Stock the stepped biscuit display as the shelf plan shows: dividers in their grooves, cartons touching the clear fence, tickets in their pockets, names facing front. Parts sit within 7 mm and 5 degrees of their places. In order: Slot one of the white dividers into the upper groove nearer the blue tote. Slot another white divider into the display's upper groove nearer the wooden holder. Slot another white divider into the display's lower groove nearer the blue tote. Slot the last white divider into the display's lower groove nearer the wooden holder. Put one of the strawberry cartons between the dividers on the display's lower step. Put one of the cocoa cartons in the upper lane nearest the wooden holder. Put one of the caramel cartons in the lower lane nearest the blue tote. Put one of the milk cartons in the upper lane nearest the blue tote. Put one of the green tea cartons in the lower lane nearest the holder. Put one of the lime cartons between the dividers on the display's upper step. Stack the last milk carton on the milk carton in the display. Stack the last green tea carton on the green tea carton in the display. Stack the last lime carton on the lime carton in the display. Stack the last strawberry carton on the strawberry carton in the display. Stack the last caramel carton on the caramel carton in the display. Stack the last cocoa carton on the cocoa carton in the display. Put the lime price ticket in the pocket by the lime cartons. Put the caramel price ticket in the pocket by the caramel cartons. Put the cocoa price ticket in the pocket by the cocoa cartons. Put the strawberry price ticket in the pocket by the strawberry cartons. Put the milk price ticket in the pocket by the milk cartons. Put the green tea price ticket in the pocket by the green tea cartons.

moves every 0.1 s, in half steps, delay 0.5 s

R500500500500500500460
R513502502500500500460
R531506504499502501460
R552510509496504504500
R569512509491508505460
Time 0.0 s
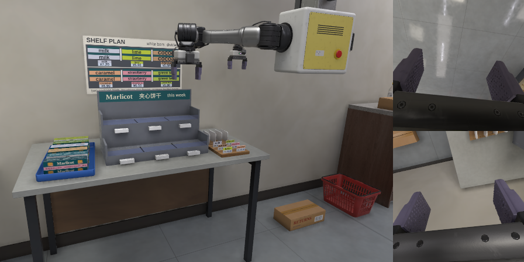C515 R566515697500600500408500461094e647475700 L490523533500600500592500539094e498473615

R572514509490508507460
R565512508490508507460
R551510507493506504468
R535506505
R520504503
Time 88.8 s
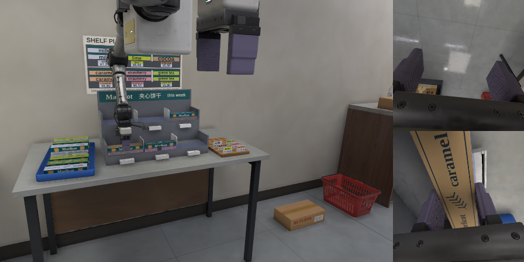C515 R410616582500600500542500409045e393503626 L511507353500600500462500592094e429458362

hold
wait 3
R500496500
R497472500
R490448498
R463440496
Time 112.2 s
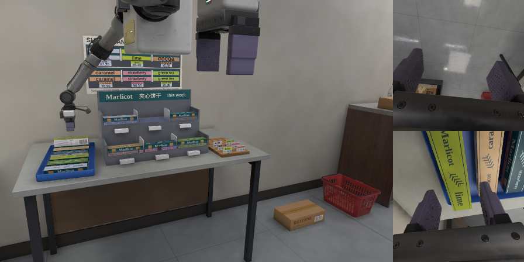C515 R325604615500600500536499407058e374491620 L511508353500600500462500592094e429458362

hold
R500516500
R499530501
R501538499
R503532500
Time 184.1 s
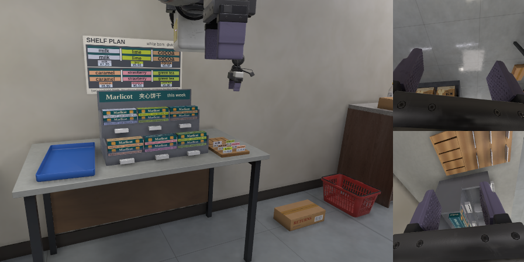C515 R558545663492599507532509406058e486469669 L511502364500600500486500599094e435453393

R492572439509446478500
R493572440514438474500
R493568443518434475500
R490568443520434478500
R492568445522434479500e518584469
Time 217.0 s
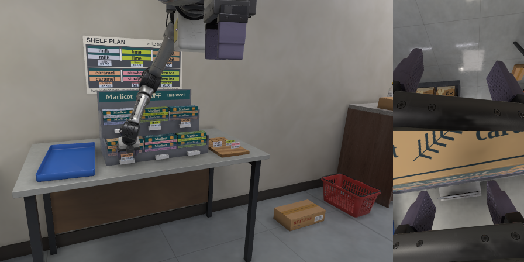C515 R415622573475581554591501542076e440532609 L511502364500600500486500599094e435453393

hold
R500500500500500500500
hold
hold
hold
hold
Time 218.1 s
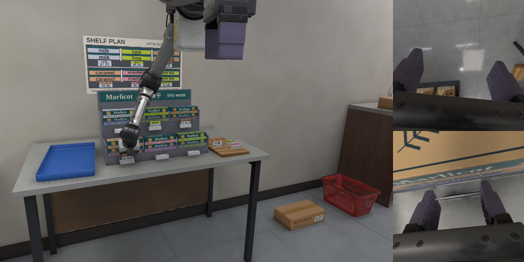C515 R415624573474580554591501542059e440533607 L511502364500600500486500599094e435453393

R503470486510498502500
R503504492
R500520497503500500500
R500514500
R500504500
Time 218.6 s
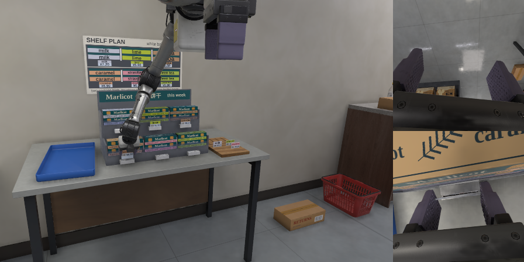C515 R415618572474580555591500542059e439531609 L511503364500600500486500599094e435453393

hold
hold
R497506506499502501500
R494512511
R495514510
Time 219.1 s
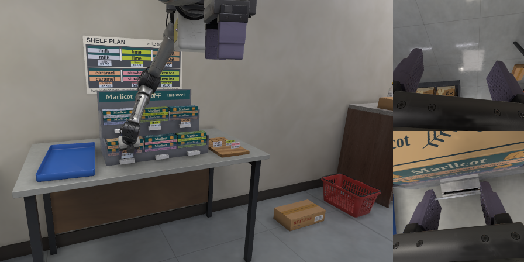C515 R415618571473577558590499543059e438532607 L511502364500600500486500599094e435453393

R497514503
R500514500
R500514500
R500516500
R500514500
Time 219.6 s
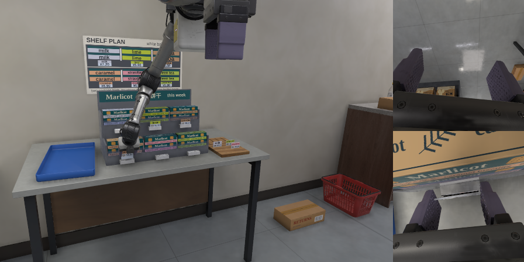C515 R415620572473577558591500542059e439532607 L511503364500600500486500599094e435453393

R500508500
hold
hold
R500500500500500500517
hold
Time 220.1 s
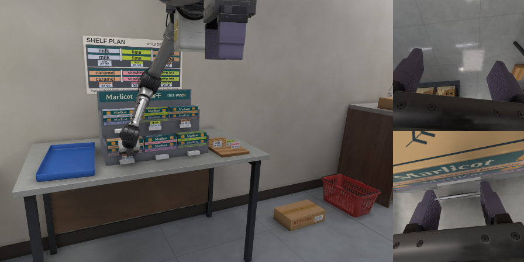C515 R415624572473577558591500542059e440533605 L511502364500600500486500599094e435453393

hold
hold
hold
hold
R500496500
R500472500
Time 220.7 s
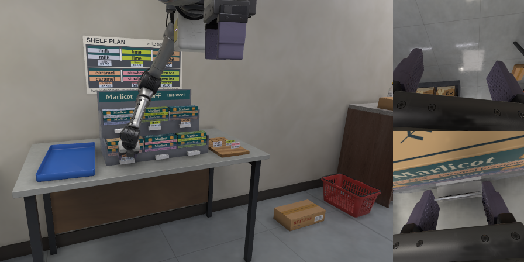C515 R415624572473577558591500542069e440533604 L511502364500600500486500599094e435453393

R503448500
R520440503
R544450506
R572476518
R592500531e533502535
R603514543
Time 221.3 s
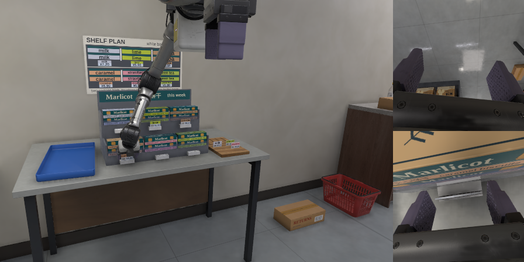C515 R415622572473577557591500542076e439533606 L511502364500600500486500599094e435453393

R603518548
R602518550
R603514548
R603510548
R602504550e544496530
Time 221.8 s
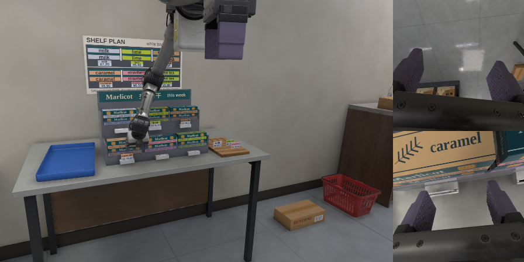C515 R428613575473577557591500542076e443530616 L511502364500600500486500599094e435453393

R602502550e542496527
R603500548
R603500548
R602500550
R600500548
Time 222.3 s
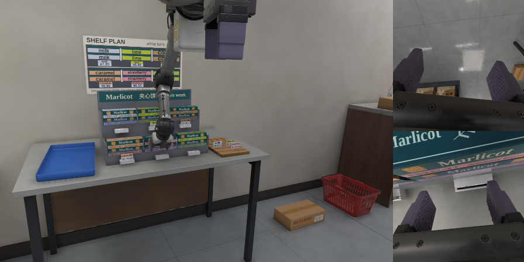C515 R456617588473577558591500542076e457531625 L511502364500600500486500599094e435453393

R603500548
R603498548e545498510
R602494547
R602488544
R605484544503500500500
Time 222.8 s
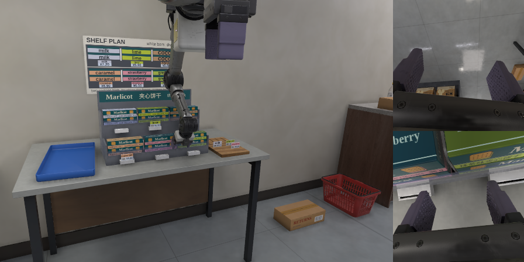C515 R483617601473577558591501542076e469530632 L511502364500600500486500599094e435453393

R603480546
R600480546e548492504
R599480550e545492504
R597480551
R597482554
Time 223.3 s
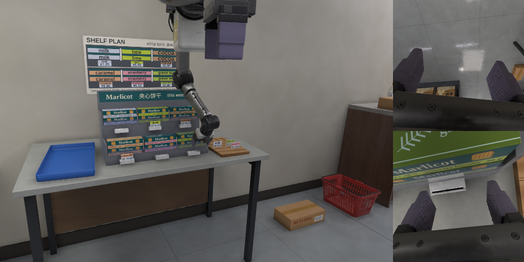C515 R510615613473577557591501542076e483528635 L511502364500600500486500599094e435453393

R596484558
R593492558
R589502554
R568526540
R543546525
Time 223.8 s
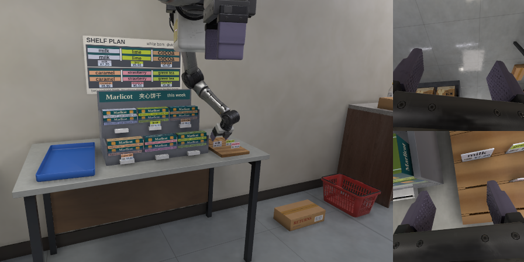C515 R537610625473576558591501542076e496526636 L511503364500600500486500599094e435453393

R518550510e527522456
R506540503
R497526500
hold
hold
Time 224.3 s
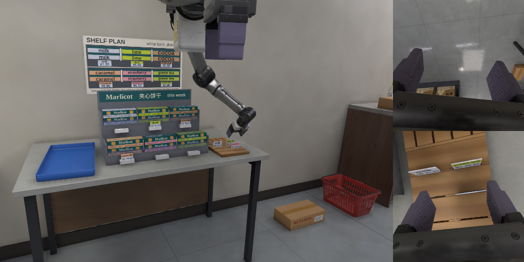C515 R561610639472576558591501542076e512525633 L511503364500600500486500599094e435453393

R499500499
hold
hold
R500516500
R500532500
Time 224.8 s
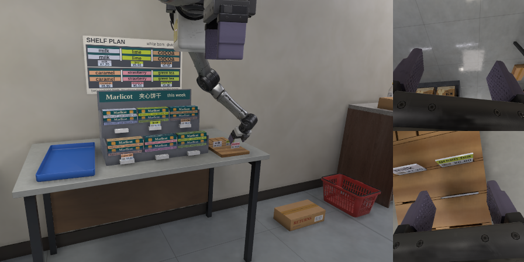C515 R563619641473576558591500542076e517528625 L511502364500600500486500599094e435453393

R500538497
R500532497
R500518500
hold
R500500500
hold
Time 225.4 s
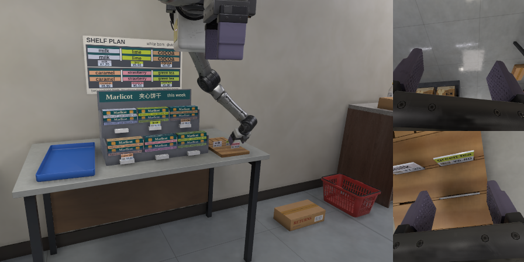C515 R563622641473576558591500542076e518530622 L511503364500600500486500599094e435453393

hold
hold
R500500500500500500479
hold
hold
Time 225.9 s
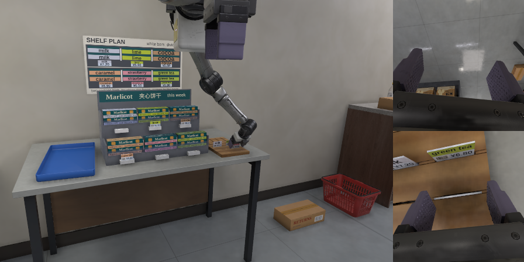C515 R563627641473576558591500542076e520531618 L511502364500600500486500599094e435453393

hold
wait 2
R500490500
R501472501500500500495
R493452496
R478442488
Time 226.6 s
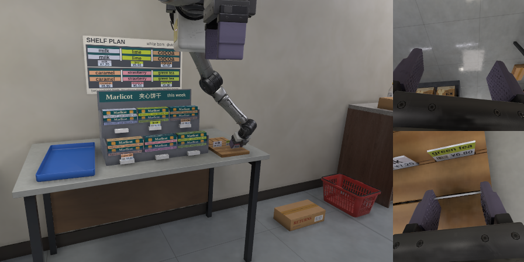C515 R563627641473576558591500542059e520531618 L511502364500600500486500599094e435453393

R450450473e439486555
R422468455e431496540
R406488443e431502526
R400500440e436504516
R398506442e439506508
